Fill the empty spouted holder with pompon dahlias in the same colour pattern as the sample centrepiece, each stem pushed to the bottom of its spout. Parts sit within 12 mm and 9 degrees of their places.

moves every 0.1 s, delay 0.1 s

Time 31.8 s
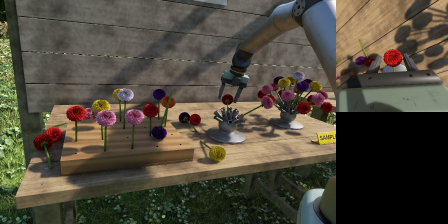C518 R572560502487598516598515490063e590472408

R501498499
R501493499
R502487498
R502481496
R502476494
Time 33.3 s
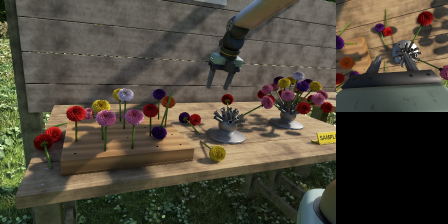C518 R547540464488596526597505525063e589452374

R462489459504484497500
R461490460503484498500
R460491459502484499500
R459493459502484499500
R458494460502484500500
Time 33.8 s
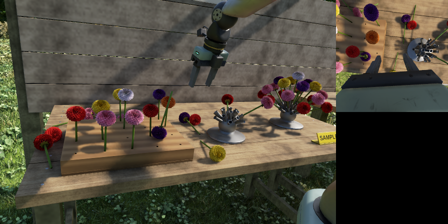C518 R526534441484594528584498554063e591448360

R458495460501484501500
R458497460500484501500
R457499460499485502500
R456502460498486503500
R456504460498487504500
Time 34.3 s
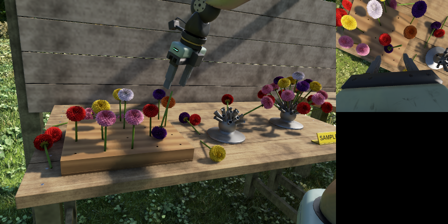C518 R502532418474594523565499576063e589448356

R459507463499489504500
R465510468499492504500
R474510477499495503500
R484509487
R492507494
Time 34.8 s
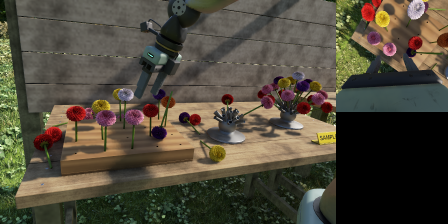C518 R485536401466592517552504585063e582449358

hold
hold
R500500500500499500500
hold
hold
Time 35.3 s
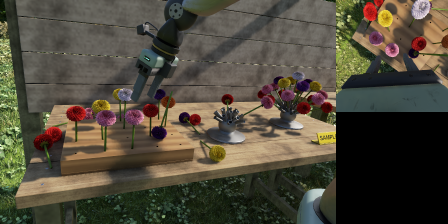C518 R483538400465592516551504586063e581450359

R498506501
R495514503499500500496
R492521504
R491525505500500500496
R491526504e485508515
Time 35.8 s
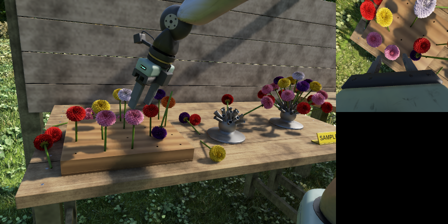C518 R481544401465593515551505586059e577451361

R492523504
R494518504
R495512502
R498506501
hold
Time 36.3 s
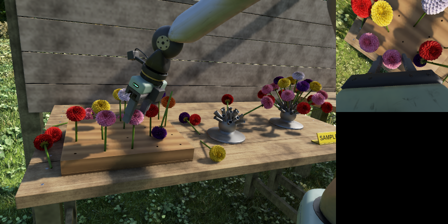C518 R476555403465593515551505586055e570455367

hold
R500500500500500500496
hold
R500500500500500500496
hold
R500500500500500500496
R500499500
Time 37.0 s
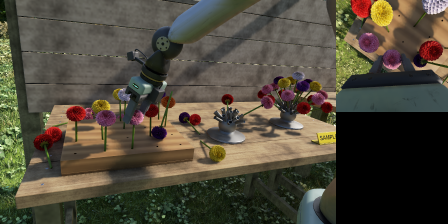C518 R476555403465592515551505586051e570455367

R500496500500500500496
R500490501
R500484501500500500496
R501478501
R501474501500501500496
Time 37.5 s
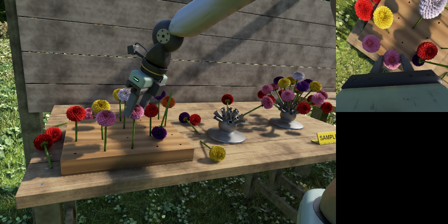C518 R476551403465592515551505586048e571454366

R501478501
R500486501500500500496
R500494500
R500498500500500500496
hold
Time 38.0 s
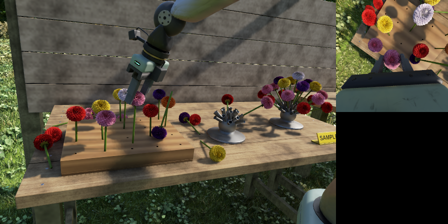C518 R477542403465592516551505586045e575452364

R500500500500500500506
R501499500
R506497504499500499506
R514493510499501499500
R527486518498504499500
R539480525497507498506
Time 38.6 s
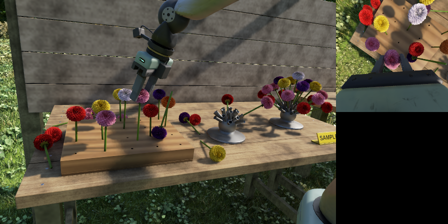C518 R481539406467593515553505585043e577452364

R545478529495509497500
R546478530494511496500
R546478530492514496500
R546479530491517496500
R545480531489519496500
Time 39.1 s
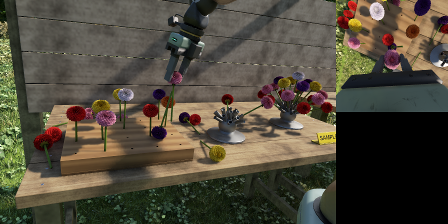C518 R503528421474596511568510573043e587448361

R544481530488519497506
R543484531488520498500
R543487532488520499500
R543490533487520500500
R544493534487519502500
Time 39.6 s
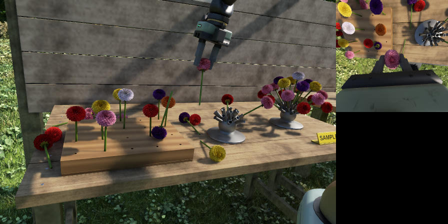C518 R530518441480598496591520535042e590449366

R543496535488518503500
R543499536489517503500
R543504537490516504500
R543507537491515505500
R543511538492513505500
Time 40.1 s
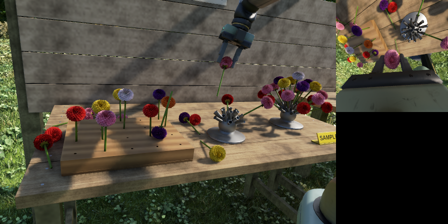C518 R554517461471594483596530498042e591454382

R542514537492512505500
R541518537493511505500
R540521537495510504500
R539524536496508504500
R537527534497507503500
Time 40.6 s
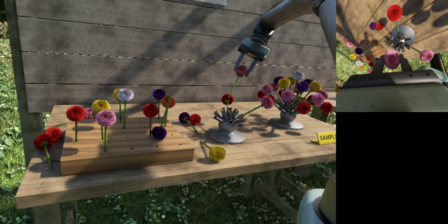C518 R576526482458588478590536474042e598466403

R533528530498504502500
R526527524
R517521515
R508514507
R503507502
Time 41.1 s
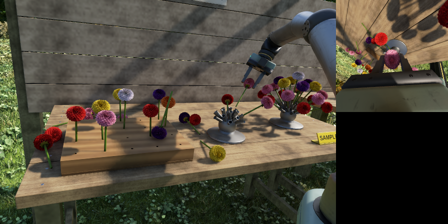C518 R590540496455586477587537469042e606482419

R501502501
hold
hold
R498502498
R497504497
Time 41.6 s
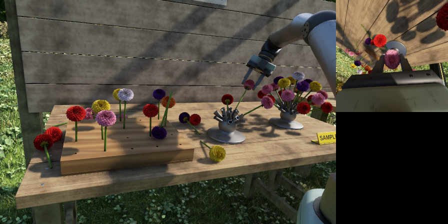C518 R591541496455586477587537469042e606483420

R496506496500500499500
R495507495
R494508493
R493509492
R492511491
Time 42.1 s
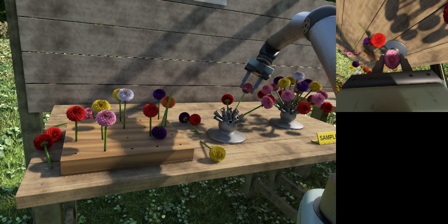C518 R588545493456587477588537469042e604480418

R492511491e500492493
R494508494
R497504496
hold
hold
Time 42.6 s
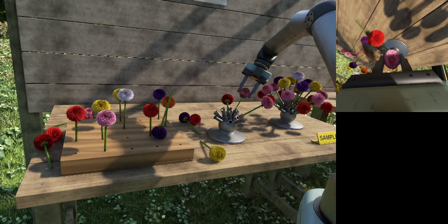C518 R585549489456587477588536469042e604477415

hold
R500500500500500500521
hold
hold
hold
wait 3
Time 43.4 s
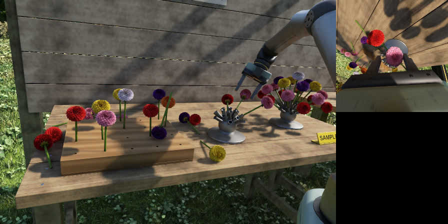C518 R585549489456587477588537469063e604477415

hold
hold
R501499501
R502497501
R505491502
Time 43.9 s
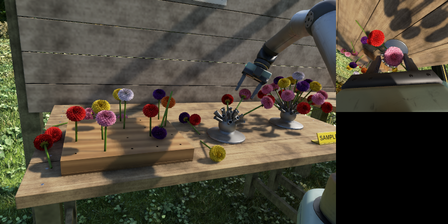C518 R585549490456587478588537469063e604477415

R507485503
R510481505500501500500
R509479503499503501500
R503481492494508501500
R494484479490514501500
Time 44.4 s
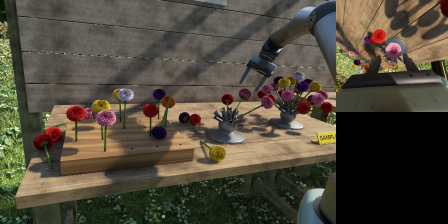C518 R589540491454586478586537465063e606477415

R485489466487517500500
R479493458486518499496
R474500454486518497500
R473506453486516495496
R472511453487515494500
